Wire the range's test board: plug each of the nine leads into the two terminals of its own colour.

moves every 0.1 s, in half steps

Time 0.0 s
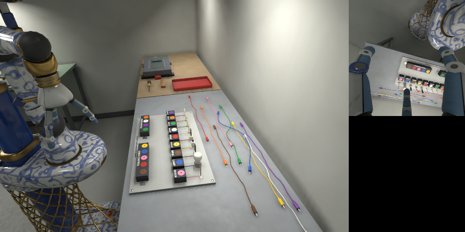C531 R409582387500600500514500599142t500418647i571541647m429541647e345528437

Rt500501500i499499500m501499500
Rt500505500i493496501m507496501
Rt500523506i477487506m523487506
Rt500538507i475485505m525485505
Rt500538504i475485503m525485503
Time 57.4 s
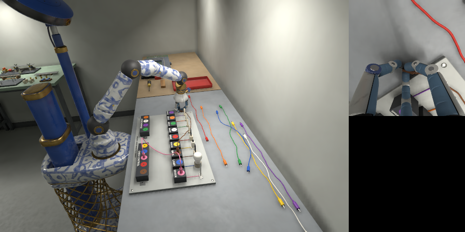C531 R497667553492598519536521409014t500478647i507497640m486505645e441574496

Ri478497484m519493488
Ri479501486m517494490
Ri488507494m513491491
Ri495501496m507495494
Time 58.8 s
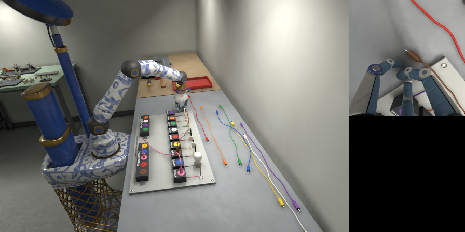C531 R497667553492598519536521409010t500478647i490492629m502502640e441574496

Ri508506509m502496497
hold
hold
hold
hold
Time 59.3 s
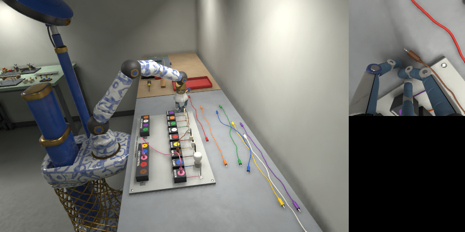C531 R497667553492598519536521409009t500478647i491492631m501504640e441574496

hold
hold
R500496500t500505500i524517516m484506506
R502490500502500500500t500502500i527518516m482507506
R510472506506504502500m485505504e504498488
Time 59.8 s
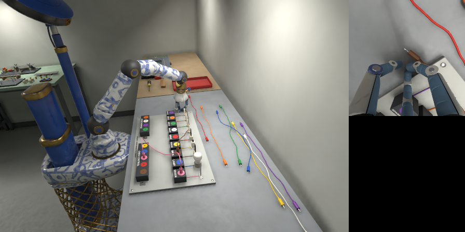C531 R498665553492598520536522409016t500481647i511506645m487509646e441574495

R520458512510508504500m493502501e508502486
R530458520516512506500t500499500i504503501
R534468524520514506500
R524482516514510504500
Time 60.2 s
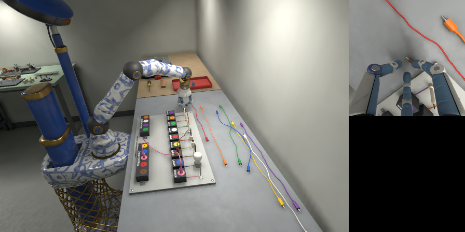C531 R504658557491594532527533410025t500480647i518510647m483510646e444575493

R510492506
R500498502502500500500
R500500500
R500502500
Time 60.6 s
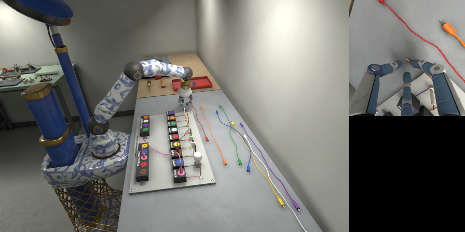C531 R504657558491594533527534410025t500480647i518510647m483511646e445576493

R500516498498498500500
R500530496496498500500
R500536496496498500500
R500532498496496498500
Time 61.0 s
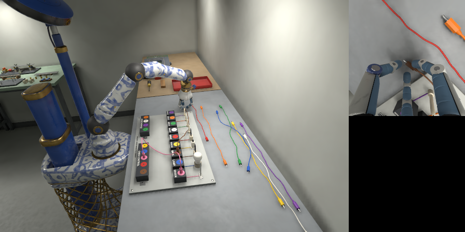C531 R504662557490595531528533410025t500480647i518510647m483511646e446578493

R500528500
R500524500
R498518500
R498512500
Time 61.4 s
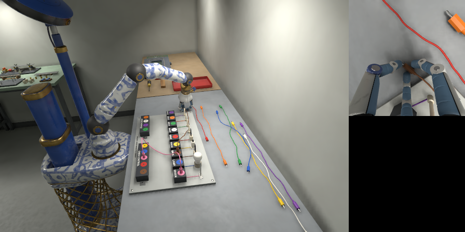C531 R504667557491595530529531410024t500480647i518509646m483509645e447579494

R498512500m499501501
hold
Ri500503502m498503502
Ri500504502m498504503
Rt500498500i489496501m511495500
Ri479491489m518491492
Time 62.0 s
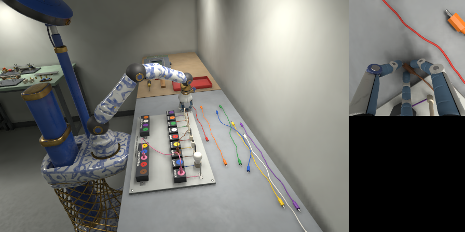C531 R504667557491595530530531410020t500479647i515506646m486507646e447579494

Ri481493488m515493492
Ri486499491m511499495
hold
R500502502
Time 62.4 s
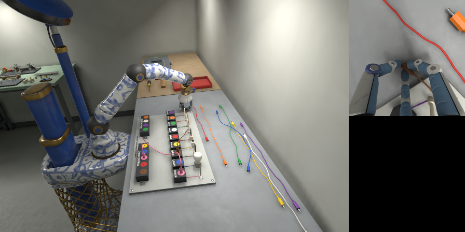C531 R504668557491595530529531410015t500477647i512502643m489502644e448579494

Rm510501497
hold
hold
hold
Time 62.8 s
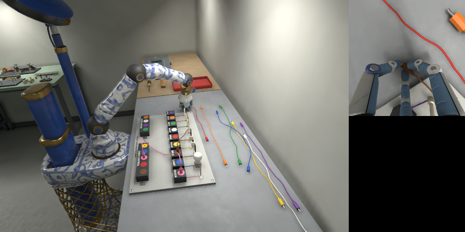C531 R504668557491595530529531410015t500477647i512502643m488502644e448579494

Ri481495492m520495490
Ri481496492m521495489
hold
Rt500501499m520496490
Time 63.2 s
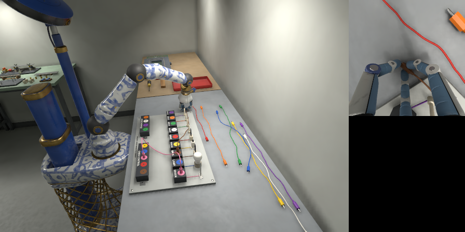C531 R504668557491595530529531410015t500477647i512501644m489501644e448579494

Rt500502499
Rt500503499
hold
hold
R500504502
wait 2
R510482502
